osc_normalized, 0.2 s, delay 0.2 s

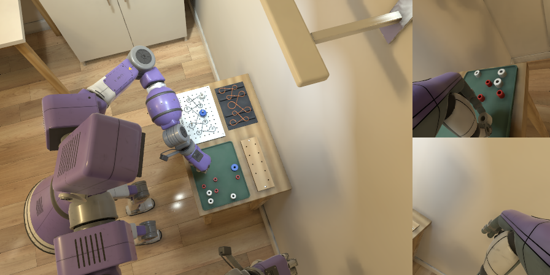R 473 -339 401, 0 0 -100, 100 0 0, 96, tips 15 -12 123, 21 106 124, 4 106 125, -13 107 122. L 390 40 55, 0 0 -100, -66 75 0, 8, tips 15 -30 124, 16 -62 125, 7 -44 69, -10 -40 60. Base. Camera 333 -258 1298, 9 32 -94, 96 -27 0

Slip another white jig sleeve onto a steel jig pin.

[0.000, 0.000, 0.000, 0.000, 0.000, 0.000, -1.00, 0.000, 0.000, 0.000, 0.000, 0.000, 0.000, 0.000, 0.000, 0.000, 0.000, 0.000, 0.000, 0.025, 0.276, 0.004, -0.001, -0.002, 0.222, 1.00, 0.000, 0.000, 0.000, 0.000, 0.000, 0.000, 0.000, 0.000, -0.010, 0.000, -0.006, -0.009, 0.000, 0.000, 0.000]
